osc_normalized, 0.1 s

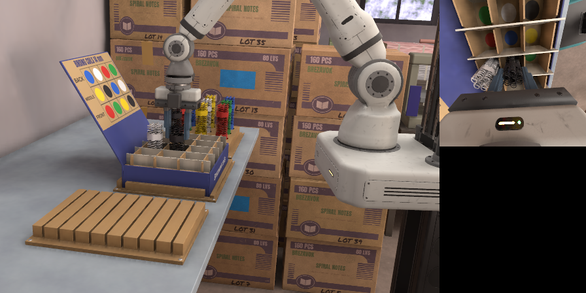R 545 -43 121, 0 1 -100, -98 19 0, 39. Base. Camera 458 1178 447, -2 -96 -28, -100 1 4

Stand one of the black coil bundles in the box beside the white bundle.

[0.000, 0.000, 0.000, 0.000, 0.000, 0.000, 0.16, 0.000, 0.000, 0.000]
